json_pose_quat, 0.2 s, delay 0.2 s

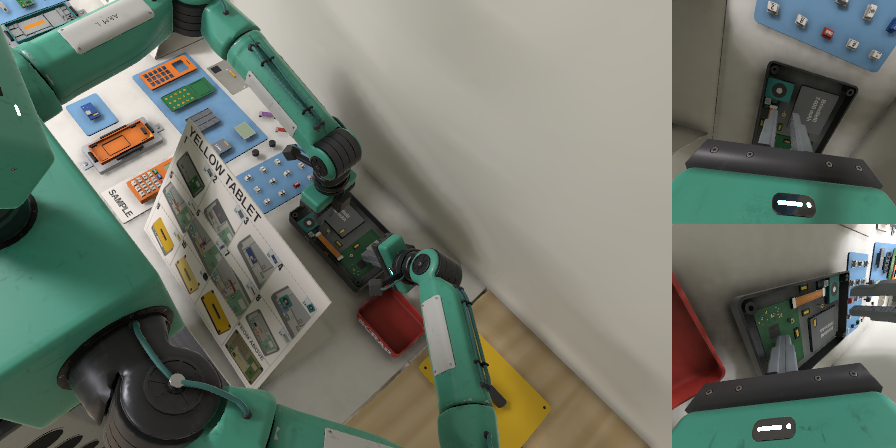R 539 -176 20, 0 65 -76, 0 76 65, 0. L 509 -56 69, -1 0 -100, 99 10 -1, 19. Base. Camera 114 -391 948, 40 30 -87, 74 -66 11
{"right": {"position": [0.539, -0.176, 0.020], "rotation": [0.003, -0.001, -0.937, -0.349], "gripper": 0.000}, "left": {"position": [0.509, -0.056, 0.069], "rotation": [0.002, -0.671, -0.742, 0.002], "gripper": 0.019}, "base": [0.000, 0.000, 0.000]}

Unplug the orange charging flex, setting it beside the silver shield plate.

{"right": {"position": [0.538, -0.176, 0.006], "rotation": [0.005, -0.002, -0.940, -0.341]}, "left": {"position": [0.492, -0.102, 0.048], "rotation": [0.001, -0.707, -0.707, 0.005]}}
